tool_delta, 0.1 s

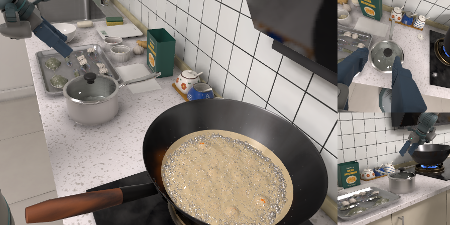R -272 363 745, 56 79 25, 40 0 -91, 60. Camera 1470, 4 61 79, 100 -6 0

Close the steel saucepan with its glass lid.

done
